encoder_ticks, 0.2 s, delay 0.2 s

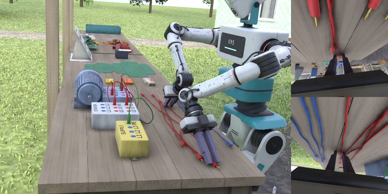R joints 97 -4 -129 91 100 -97 1, 374 -157 837, -4 -72 -70, 100 -5 0, 22. L joints 92 42 -123 87 66 -96 -32, 464 462 837, -10 71 -69, -99 -14 0, 22. Torso joints 353. Base. Camera 1062 1375 1369, -33 -90 -29, -94 32 7
3156,2008,581,3079,3186,947,2059,22,3093,2531,647,3038,2804,952,1679,22,353,0,0,2048

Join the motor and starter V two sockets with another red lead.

3156,2010,582,3081,3184,951,2061,0,3091,2530,646,3036,2805,953,1678,0,352,0,0,2048
